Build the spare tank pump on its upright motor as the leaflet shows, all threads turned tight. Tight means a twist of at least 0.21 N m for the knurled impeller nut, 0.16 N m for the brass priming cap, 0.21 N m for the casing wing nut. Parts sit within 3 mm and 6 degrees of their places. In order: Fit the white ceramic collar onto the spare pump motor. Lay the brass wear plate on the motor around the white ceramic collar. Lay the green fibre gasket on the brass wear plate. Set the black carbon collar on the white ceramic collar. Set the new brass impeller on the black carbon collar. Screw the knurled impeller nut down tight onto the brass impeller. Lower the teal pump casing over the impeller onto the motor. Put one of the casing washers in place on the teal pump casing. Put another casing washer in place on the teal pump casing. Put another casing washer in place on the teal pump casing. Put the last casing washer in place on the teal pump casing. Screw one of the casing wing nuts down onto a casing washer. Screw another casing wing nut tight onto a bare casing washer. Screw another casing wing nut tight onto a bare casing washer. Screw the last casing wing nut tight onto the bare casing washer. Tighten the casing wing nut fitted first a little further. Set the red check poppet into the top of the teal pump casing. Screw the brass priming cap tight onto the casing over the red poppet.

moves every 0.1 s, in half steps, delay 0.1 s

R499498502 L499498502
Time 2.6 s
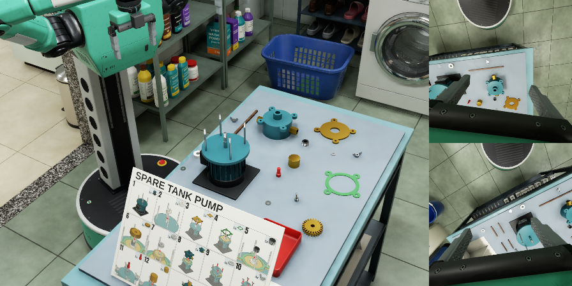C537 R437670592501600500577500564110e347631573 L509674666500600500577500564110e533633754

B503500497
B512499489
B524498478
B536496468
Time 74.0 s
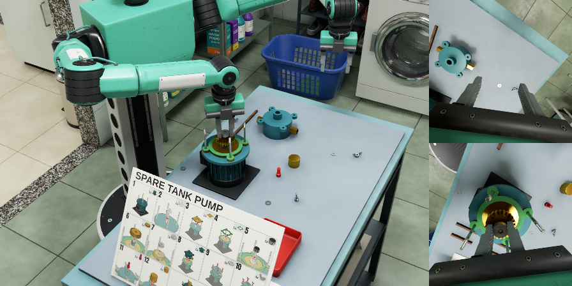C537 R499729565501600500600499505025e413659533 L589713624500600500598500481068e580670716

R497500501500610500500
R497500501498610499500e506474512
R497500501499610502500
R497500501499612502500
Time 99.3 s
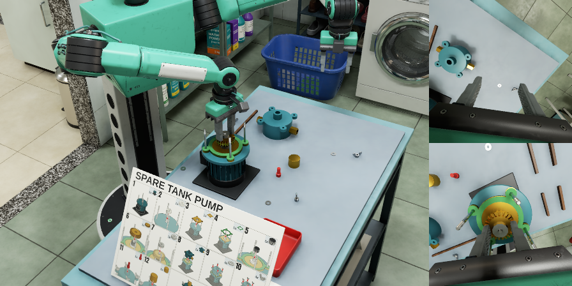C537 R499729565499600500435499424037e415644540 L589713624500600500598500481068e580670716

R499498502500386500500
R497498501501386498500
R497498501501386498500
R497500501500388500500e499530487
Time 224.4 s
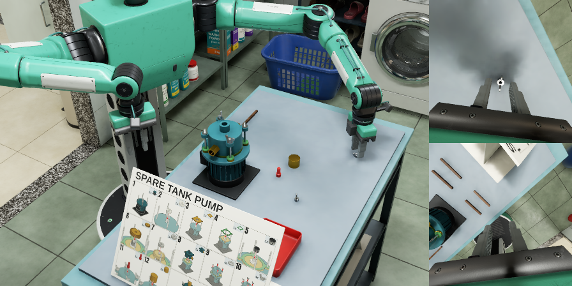C537 R440711528499600500409500458032e348647538 L606769585500600500522500403033e582691673

L499518502500500500500e497506486
hold
L498502503
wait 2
L493482503500496500500
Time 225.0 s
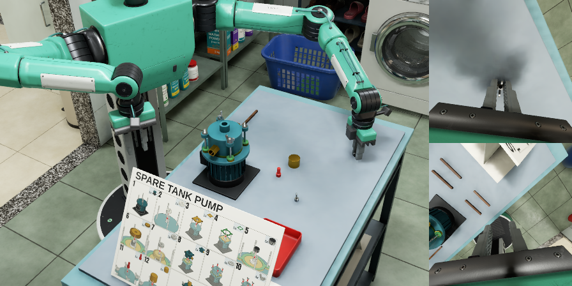C537 R440711529499600500409500458032e348647538 L606772585500600500523500403013e582692672

L487460501500490500500
L472442495500470500500
L453438494500450500500
L438438491500434500500e499470497
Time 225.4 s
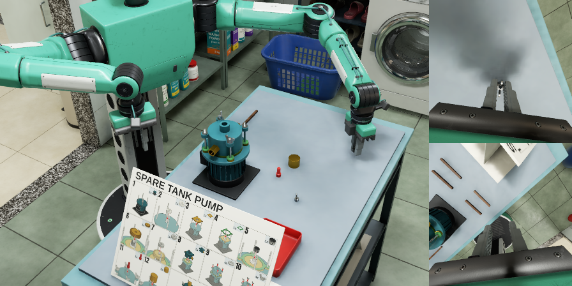C537 R440711529499600500409499458032e348647538 L604765585500600500533500406013e582689674

L432438490500426500500e499468494
L429440487500420500500e497470493
L427444489502420501500e496474488
L427446489501420503500e496476485
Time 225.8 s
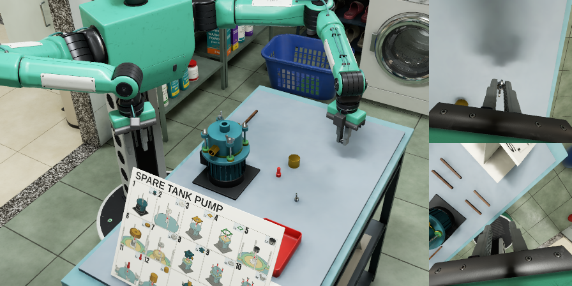C537 R440711529499600500409500458032e348647538 L590753582501600500575499434013e582683675

L427446489499420502500e495474482
L427448489500420500500
L427448489500420500500
L427452489500420500500
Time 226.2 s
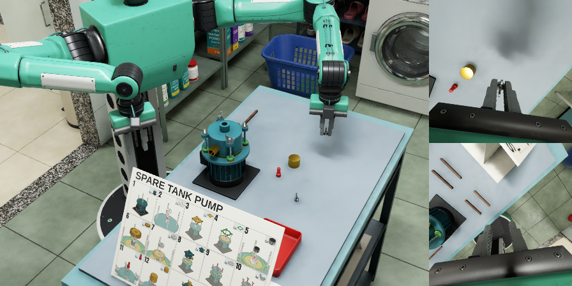C537 R440711529499600500409500458032e348647538 L575742580500600500599500486013e581677673

L427452489500420500500e489470473
L429452490499420502500
L427452489499420502500
L427454489500420500500
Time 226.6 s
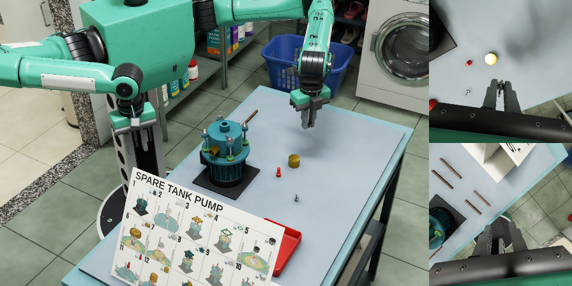C537 R440712528499600500409500458032e348647538 L560732577500600500591500542013e580671669

L427458489500420500500e483468464
L427458489500420500500e482466466
L427458489499418502500e481466468
L429460490499420502500e478464465
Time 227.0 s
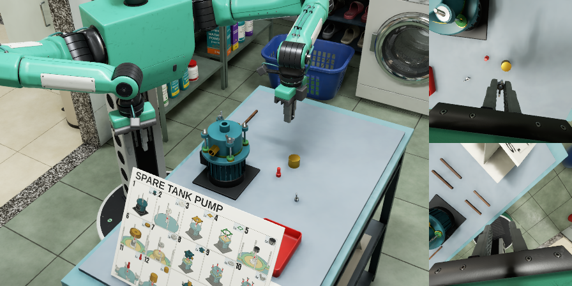C537 R440711528499600500409500458032e348647538 L545723575500600500552500585013e577665663

L429462490499420502500
L427464489500420500500
L427466489500420500500
L431472491500422500500
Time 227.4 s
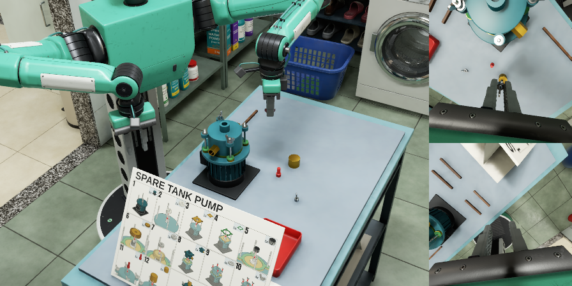C537 R440711529499600500409500458032e348647538 L530715572500600500497500600013e572657656

L435478492499426502500e469466467
L444490493498436499500
L456500494498448499500
L472516498499468502500
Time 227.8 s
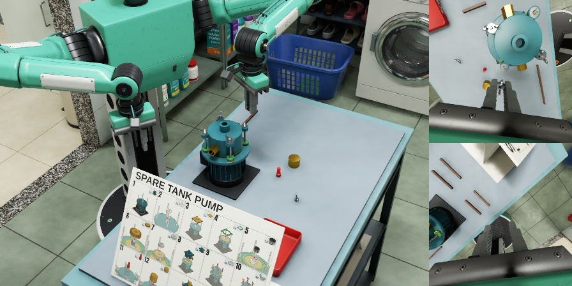C537 R440711528499600500409500458032e348647538 L517711570500600500447500585013e566650649

L490524500499486502500
L499518502
hold
hold
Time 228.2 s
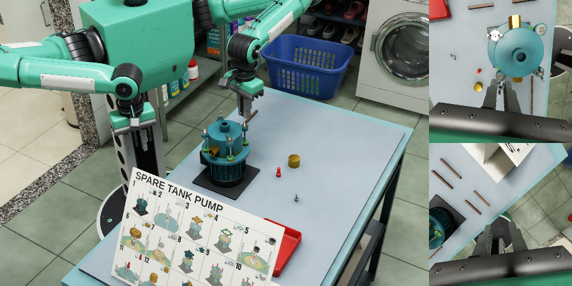C537 R440711528499600500409500458032e348647538 L513715569500600500435500576013e565650647

L499498504
L499500504
L501512503
L501524503
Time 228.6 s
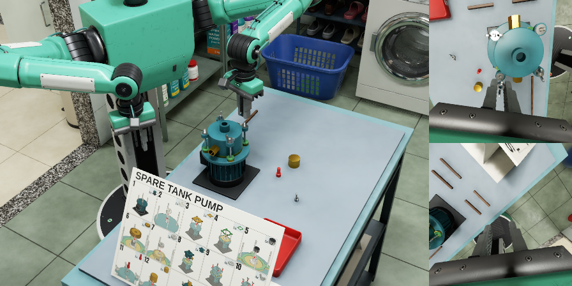C537 R440711528499600500409500458032e348647538 L513715569500600500435500576013e565650647

L501526503
L501520503
L501514503
L499512502
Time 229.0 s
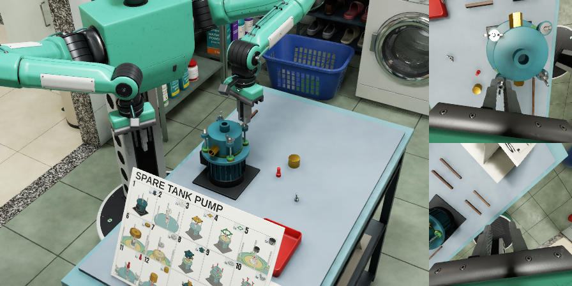C537 R440711528499600500409500458032e348647538 L513720569500600500435500576013e565653646

hold
hold
hold
L499490502
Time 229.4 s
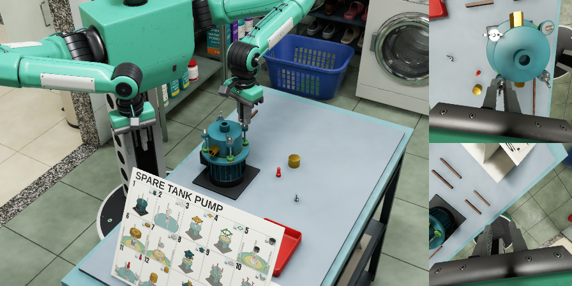C537 R440711529499600500409500458032e348647538 L513721569500600500435501576013e565653646

L498468503
L498462503
L501470503
L501482503
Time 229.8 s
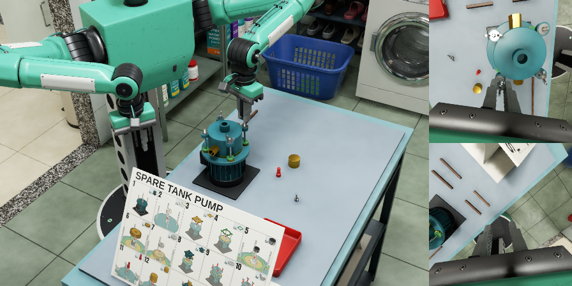C537 R440711528499600500409500458032e348647538 L513717569500600500435500576013e565652646

hold
L501498503
hold
hold
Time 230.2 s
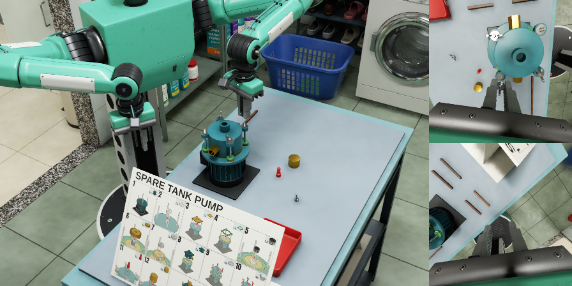C537 R440711528499600500409500458032e348647538 L513715569500600500435500576013e565651647

hold
L501500503
L502500504
hold
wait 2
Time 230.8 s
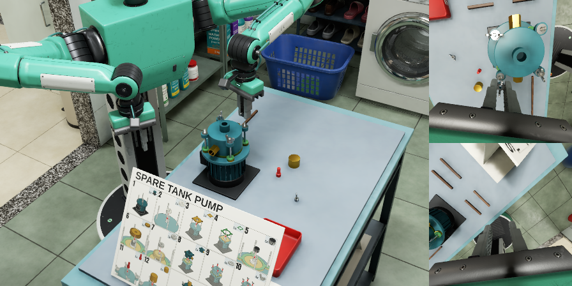C537 R440711528499600500409500458032e348647538 L513715569500600500435500576013e565651647

L501512503e499502494
L501526503e500508493
L501526503
L501520503
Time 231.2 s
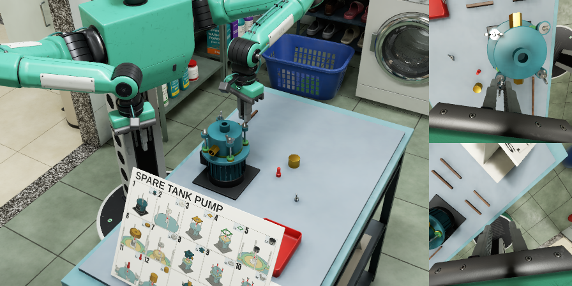C537 R440711528499600500409500458032e348647538 L513719569500600500435500576013e565652646

L501514503
L499510504
L501506503
L501502503
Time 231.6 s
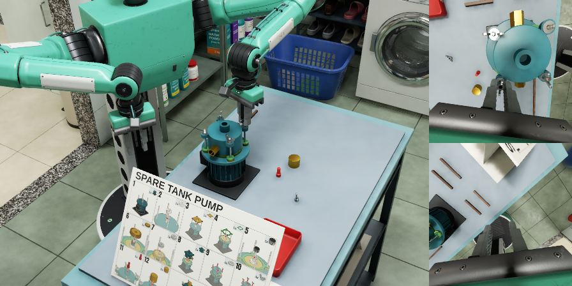C537 R440711528499600500409500458032e348647538 L513722569500600500435500576013e566653646

hold
hold
L501504503
L501510503500506500500
L501510503500544500500
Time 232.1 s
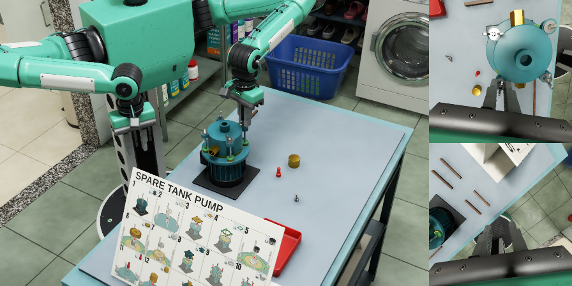C537 R440711528499600500409500458032e348647538 L514723569500600500435500576013e566654646

L501504503500584500500e505520496
L501502503500606500500
L501502503501610498500
L501502503501610498500e505524493
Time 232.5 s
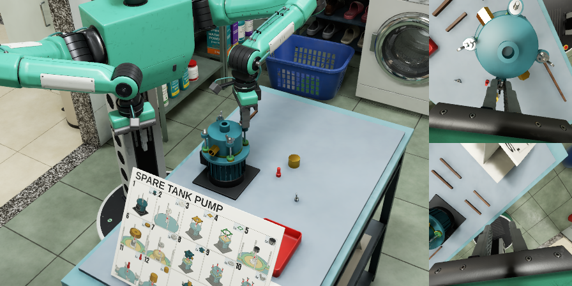C537 R440711528499600500409500458032e348647538 L513723569500600500479500598013e567657645

L499502504500610500500
L499502504502610501500e503520495
L499502504502610501500
L499502504500610500500
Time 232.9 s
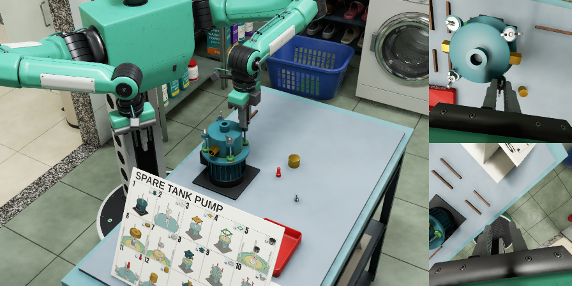C537 R440711528499600500409500458032e348647538 L513724569500600500563500578013e568661645

L499502504500610500500e502520494
L499502504501612498500
L499502504501612498500
L499502504502610501500e502518497
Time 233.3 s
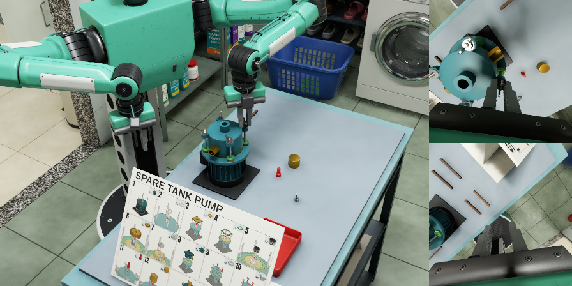C537 R440711528499600500409500458032e348647538 L513724569500600500599500510013e569665644

L499502504502610501500
L502502504500610500500
L502502504500610500500e502516497
L502502504501610498500
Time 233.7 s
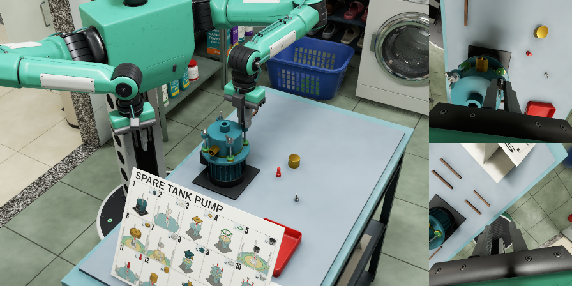C537 R440711528500600500409500458032e348647538 L513724569500600500577500437013e569668644

L502502504501612498500
L501502503500610500500e499514494
L502502504500610500500
L502502504500610500500
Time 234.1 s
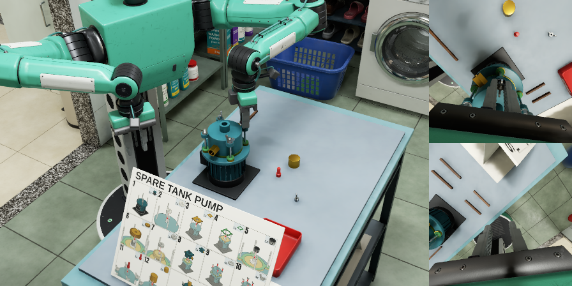C537 R440712528499600500409500458032e348647538 L513724569500600500509500400013e569671644

L502502504501610498500e501512498
L502502504501610498500
L502502504500610500500
L502502504500610500500e501514498
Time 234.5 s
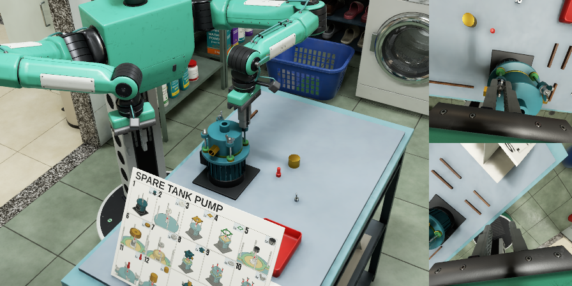C537 R440711528499600500409500458032e348647538 L513724569500600500436500423013e570673643

R501498503 L502502504500610500500
L501502503501610498500
L501502503501612498500e501512498
L501502503500612500500
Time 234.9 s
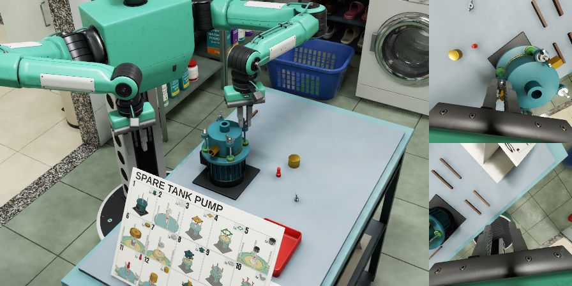C537 R440711528499600500409500458032e348647538 L513724569500600500400500492013e570676643

L502502504502602501525
L502502504500566500500e502506501
L501500503500526500500
hold
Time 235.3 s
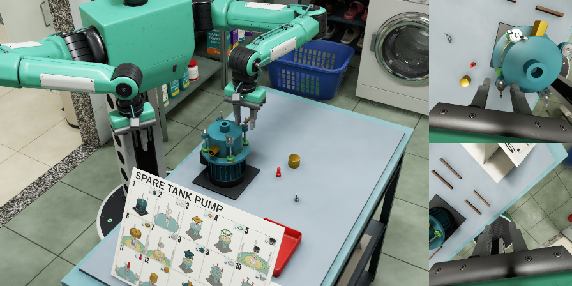C537 R440711528499600500409500458032e348647538 L514724569500600500413500549038e570677643

L498498503500494500500
L499498502500456500500
L501498503500416500500
L501498503500394500500e498492499
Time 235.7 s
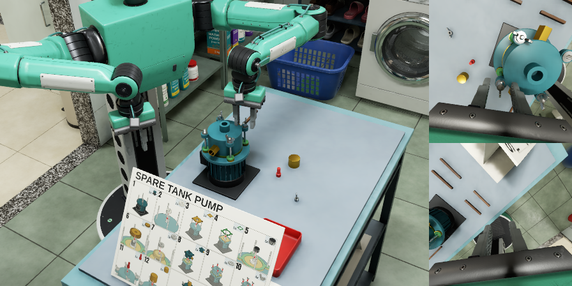C537 R440711528499600500409500458032e348647538 L513724569500600500405500530038e570677643

L501498503498390499500
L501498503498390499500e501490503
L499498504500390500500
L501498503500390500500e497488498
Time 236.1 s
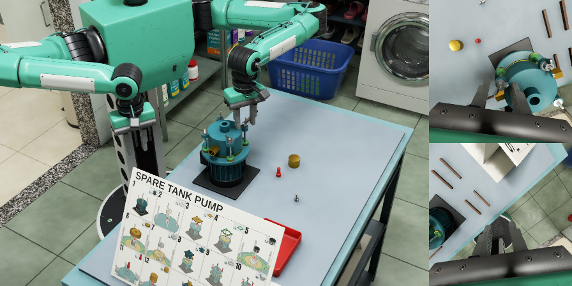C537 R440712528499600500409500458032e348647538 L514724569500600500411500453038e570675643

L499498502500390500500
L499496502498392499500
L501496503498392499500e499486502
L501498503500390500500
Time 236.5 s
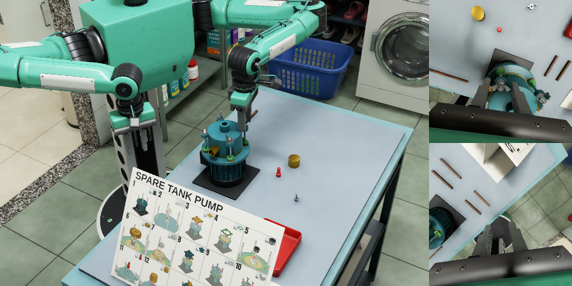C537 R440711528499600500409500458032e348647538 L513724569500600500471500404038e570673643

L501498503499390502500
L499498502499390502500e497492498
L501498503500390500500
L499498504500390500500e496482499
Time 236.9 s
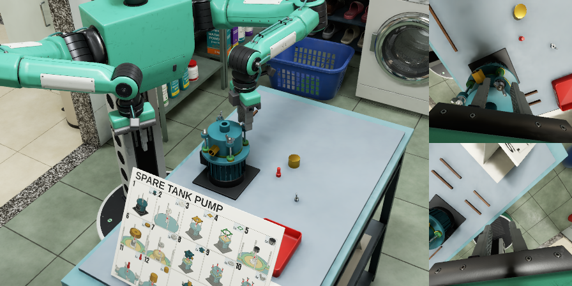C537 R440712528499600500409500458032e348647538 L514724569500600500548500412038e569670644

L498498503500392500500
L499496502500392500500
L501498503500390500500
L501498503500390500500e497486501
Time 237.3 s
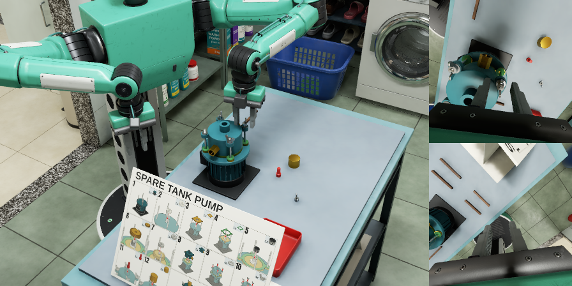C537 R440711528499600500409500458032e348647538 L513724569500600500596500473038e569667644

L501498503500390500500
L499496502498390499500
L501498503498390499500e498484503
L501498503500392500500
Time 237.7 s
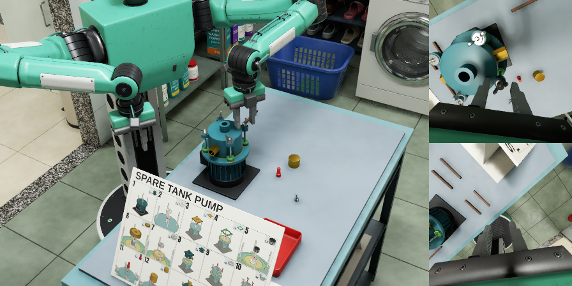C537 R440711528499600500409500458032e348647538 L513723569500600500591500541038e568664644

L501496503499392502500e494482501
L499498502499390502500
L501498503500390500500
L501498503500390500500e494480501
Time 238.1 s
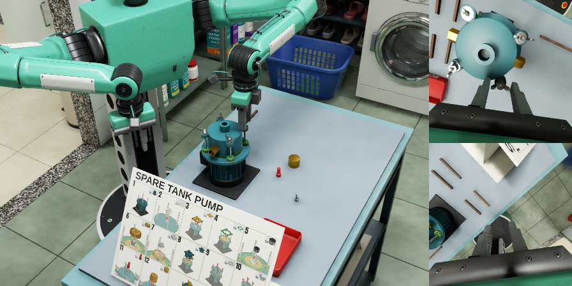C537 R440711528499600500409500458032e348647538 L513723569500600500525500597038e567660645

L501498503498390499500
L498496503498390499500
L498496503500398500500e493480500
L501498503500436500500
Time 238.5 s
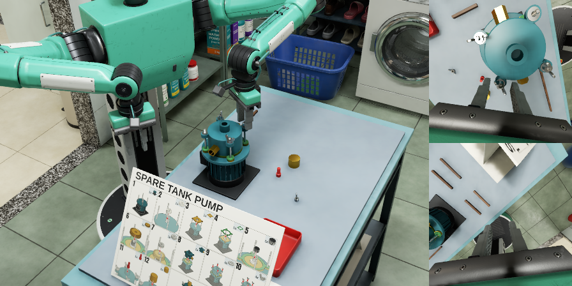C537 R440711528499600500409500458032e348647538 L513723569500600500449500586038e566656645

L501498503500476500500
hold
L501498503500500500469
hold
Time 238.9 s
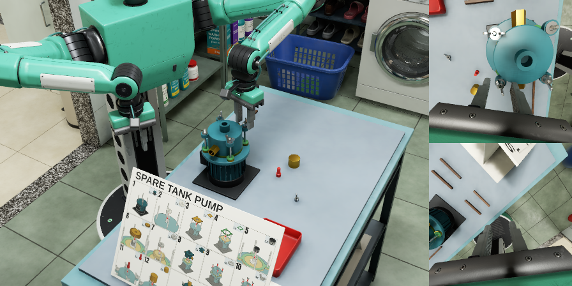C537 R440711528499600500409500458032e348647538 L513723569500600501433500575038e565654646

hold
hold
hold
hold
L499498502499544502500
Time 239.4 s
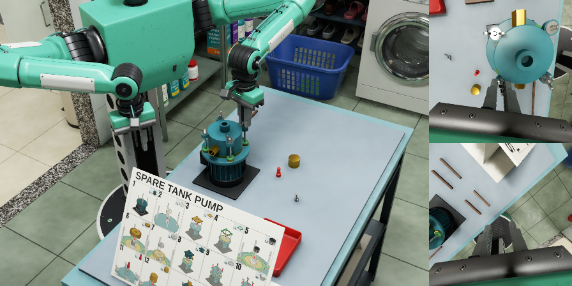C537 R440711528499600500409500458032e348647538 L514723569500600500433500575012e565654646

L499500502500588500500
L499500502500608500500e505522493
L501500503500610500500
L499500504500610500500
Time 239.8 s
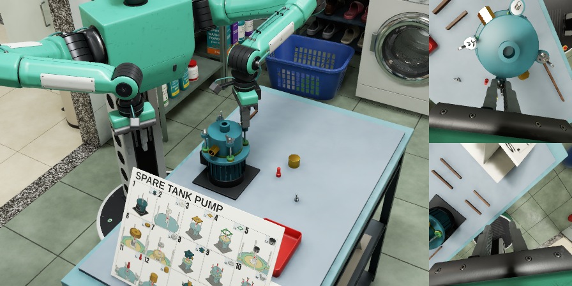C537 R440711528499600500409500458032e348647538 L514723569500600500487500599012e566657645

L499500504500610500500e505522496
L499500504502610501500
L499500504502610501500
L499500504500610500500e502520494
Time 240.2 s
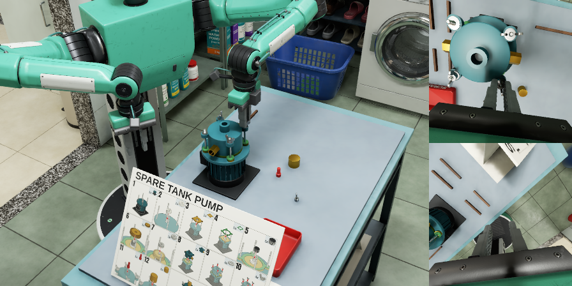C537 R440711528499600500409500458032e348647538 L514723569500600500562500579012e568661645

L499500504500610500500
L499500504502608501500
L499500504502608501500e502520494
L499500504500610500500
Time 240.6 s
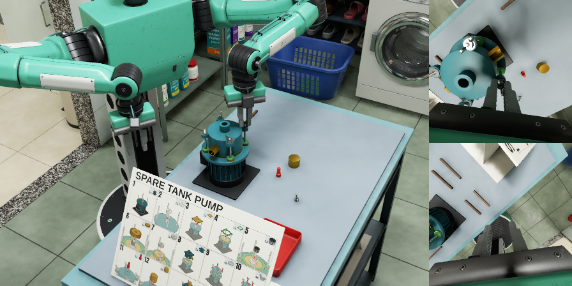C537 R440711528499600500409500458032e348647538 L513723569500600500599500511012e569665645

L499500504500610500500e501514496
L501500506501610498500
L501500506501610498500
L501500506500610500500e501516496
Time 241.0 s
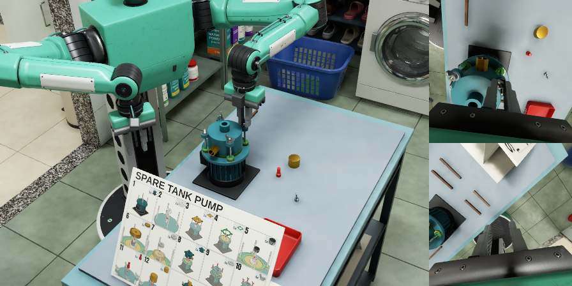C537 R440712528499600500409500458032e348647538 L513723569500600500578500437012e569668644

L502500504500610500500
L502500504501610498500
L502500504501610498500e499512494
L502500504500610500500
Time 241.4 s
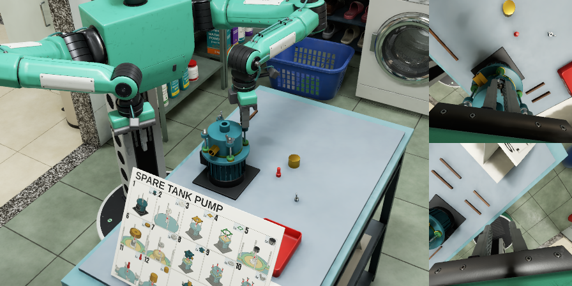C537 R440711528500600500409500458032e348647538 L513723569500600500509500400012e570671644

L502500504500608500500
L502500504500608500500e501512498
L502500504500610500500
L502500504500610500500
